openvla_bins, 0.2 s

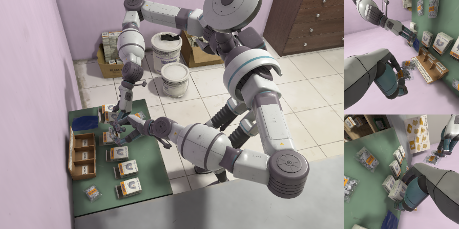R -291 16 1495, -62 62 48, 22 72 -65, 62, tips 22 16 153, 30 99 154, 6 99 155. L -243 91 1214, -88 46 8, 29 67 -68, 14, tips 24 -34 133, 26 -83 135, 8 -54 91. Base. Camera 2036, 3 -67 -74

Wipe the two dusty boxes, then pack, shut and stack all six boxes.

132 131 111 119 104 143 101 128 128 128 128 128 128 128 128 128 115 108 140 122 121 136 28 128 128 128 128 128 128 128 128 128 128 128 128
